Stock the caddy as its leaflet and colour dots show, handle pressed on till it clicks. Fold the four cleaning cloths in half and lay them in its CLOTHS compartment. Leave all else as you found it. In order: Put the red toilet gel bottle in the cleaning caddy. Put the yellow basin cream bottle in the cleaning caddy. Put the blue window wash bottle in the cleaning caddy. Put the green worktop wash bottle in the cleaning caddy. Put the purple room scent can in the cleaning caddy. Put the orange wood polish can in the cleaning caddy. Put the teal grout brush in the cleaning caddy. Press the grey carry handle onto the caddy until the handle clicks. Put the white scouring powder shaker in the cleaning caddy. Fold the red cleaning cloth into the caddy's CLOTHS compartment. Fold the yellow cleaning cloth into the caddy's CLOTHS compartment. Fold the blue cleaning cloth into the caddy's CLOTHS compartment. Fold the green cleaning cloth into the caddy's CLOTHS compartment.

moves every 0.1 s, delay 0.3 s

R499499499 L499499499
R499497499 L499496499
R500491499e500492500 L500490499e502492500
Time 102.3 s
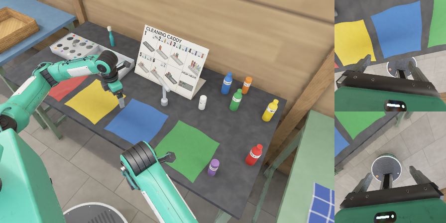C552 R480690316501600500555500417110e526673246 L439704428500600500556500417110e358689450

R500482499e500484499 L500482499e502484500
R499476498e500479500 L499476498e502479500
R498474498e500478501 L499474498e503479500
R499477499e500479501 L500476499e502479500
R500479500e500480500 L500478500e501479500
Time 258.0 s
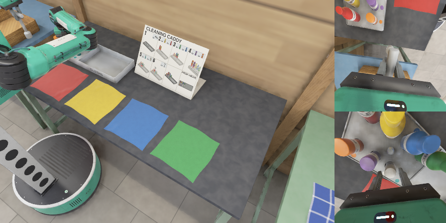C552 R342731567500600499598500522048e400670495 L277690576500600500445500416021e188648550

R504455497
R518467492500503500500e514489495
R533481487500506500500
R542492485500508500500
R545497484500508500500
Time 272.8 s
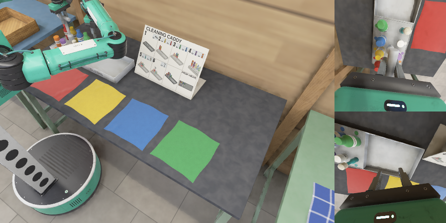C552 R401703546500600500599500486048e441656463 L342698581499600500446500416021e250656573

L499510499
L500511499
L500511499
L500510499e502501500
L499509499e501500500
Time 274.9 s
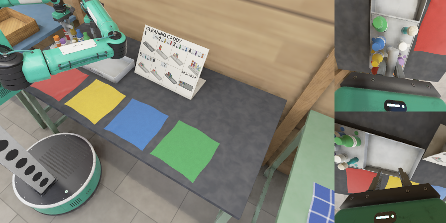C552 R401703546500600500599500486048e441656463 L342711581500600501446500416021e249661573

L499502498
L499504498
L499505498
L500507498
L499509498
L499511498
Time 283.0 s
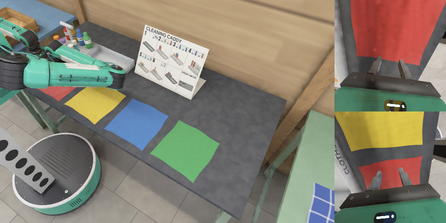C552 R356741495500600500448500415050e436693449 L312743522500600500448500415050e230681564

hold
R500501499 L499501499
R500503500 L499503499
R500506500 L500506500
R500509500 L500509500
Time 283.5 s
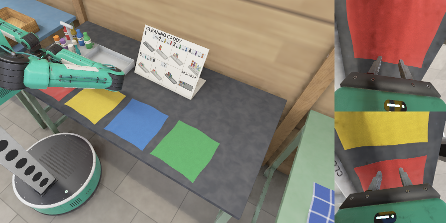C552 R355746496500600500448500415050e434695449 L312746522500600500448500415050e230682564

R500512500 L499512500
R500513500500499500500 L499513499
R500512500 L499512500
R500510499 L499510500
R499507499 L500507500
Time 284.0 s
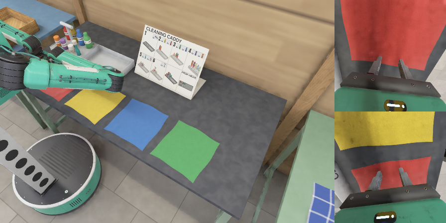C552 R355751496500600500448500415050e434697448 L312751523500600500448500415050e229684563

R499505500 L500504499
L500504499
hold
hold
R500502500500500501497 L500503499499500499497
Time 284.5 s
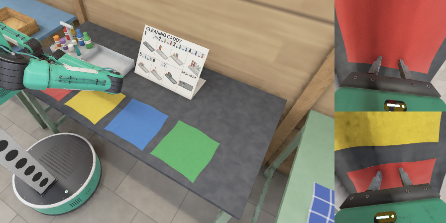C552 R355755496500600500448500414050e433698447 L311754523500600501448501414050e229685562

R500501500 L500501499499500499496
R499501500500500500497
R499501499 L500501499500500500497
R499501499500500501497
L499501498500500500497
R499501499500500500497
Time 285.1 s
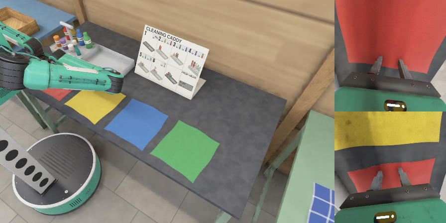C552 R355755497500600500448500414045e433698447 L311754523501600500448500414046e228685562

L500501499499500500497
R499501499500500501497
L499501499500500500497
R500501499500500500497
L499501498500500500497
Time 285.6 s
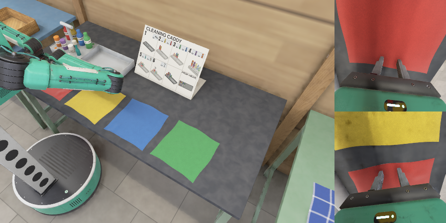C552 R355755497501600500449500414040e433698448 L312754523501600500448500414038e228685562

R500501499500500500497
L499501499500500500497
R500501499500500501497
L500501499500500500497
R500501499500500500497
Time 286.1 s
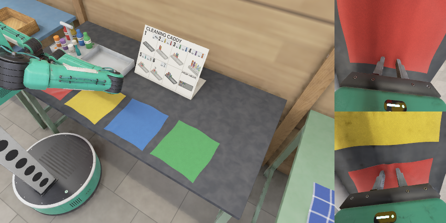C552 R355755497500600500449500414032e433698447 L311754523501600500448501414033e228685562

L500501499500500500497
R500501499500500500497
L499501499500500500497
R500501499500500500497
L500501499500500500497
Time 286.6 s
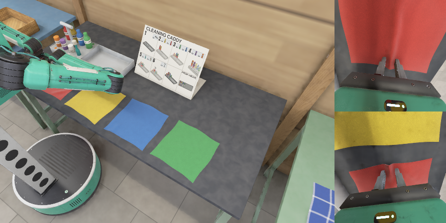C552 R355755497500600500449500414027e433698447 L311754523501600500448501414026e228685562

R500501499500501500497
L500501499500500500497
R500501499500500500497
R500501499500500500493 L499501499500500500493
hold
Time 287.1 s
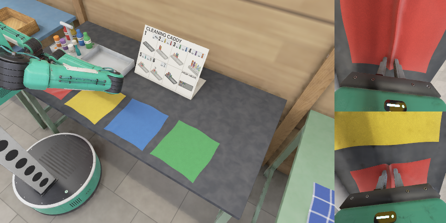C552 R355755497500600500448500414020e433698447 L311754523501600500448501414021e228685562

R500501499500500500495 L500501499500500500496
hold
R500501499500500500497 L500501499500500501497
hold
R500501499500500500497
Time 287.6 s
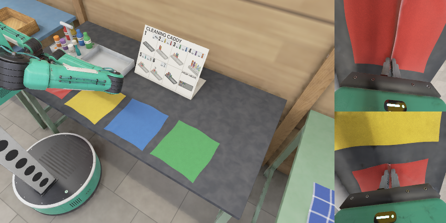C552 R355755497500600500448500414007e433698447 L311754523501600500448501414005e228685562

hold
hold
R500496499500500500504 L500497499500500499504
R500491499 L499491499
R500482499 L499481499
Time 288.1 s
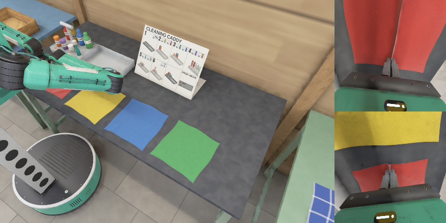C552 R355755497500600500448500414002e433698447 L311754523500600500448500414002e229685562

R500474499 L500473499
R500468499 L500468500
R500465499 L500466500e503483508
R500465499 L500465499e504481509
R500465500 L500465499
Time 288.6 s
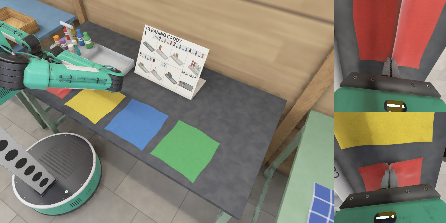C552 R355748497500600500448500414002e434696449 L311747523501600500448501414003e228683563

R501464499 L500464500
R502465498e507474511 L501465499
R506467498e512466509 L507467498
R513470498e514471500 L513469498
R523478496e517481486 L523478497
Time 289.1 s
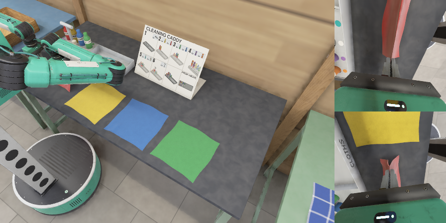C552 R355728497500600500449500414002e436688454 L311728523501600500448501414003e229673567

R531486494500501500500 L531486495499501501500
R534492493 L534491494
R534494494500501500500 L535493494
R533494494 L534495494
R534494494 L534495495501501499500
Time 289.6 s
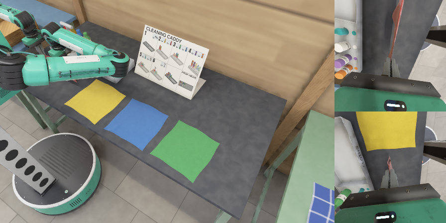C552 R364715495500600500448500415002e444675450 L321714522500600499448500415003e243668571

R534495494500501500500 L534494495
R533495494 L533494495
R530495495 L531495496
R527495496500501499500 L527495497500501500500
R519496497 L519496497
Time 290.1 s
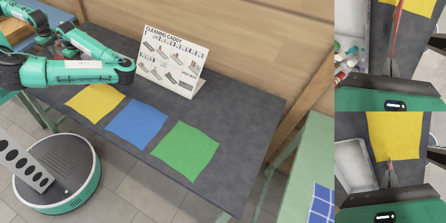C552 R383712492499600500447500415002e453669432 L340711519500600500447500415003e264668571

R511497498 L511497498
R505498499 L504498499
hold
hold
hold
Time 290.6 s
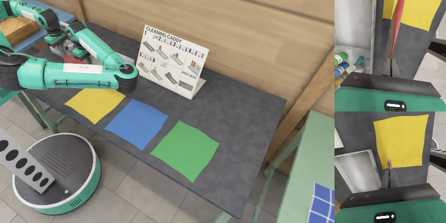C552 R396710489500600500446500416002e456665420 L353709517500600500446500416003e277667568

hold
R498500500 L498500500
L497500500
hold
hold
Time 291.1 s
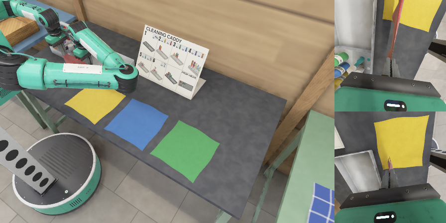C552 R397710489500600500446500416002e456665419 L354709517500600500446500416003e277667568

hold
hold
hold
hold
R500499502 L501499503
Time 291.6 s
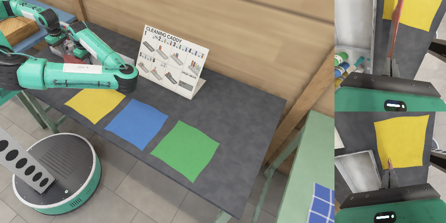C552 R397710490500600500446500416002e456665420 L353709517500600500446500416003e277667568

R503499506501500500500 L503499506501500499500
R507499511502500499500 L506500511502500498500
R510499515503500498500 L510500516503500498500
R512499519503500497500 L512499519504500498500
R514499521504500497500 L513499521504500498500
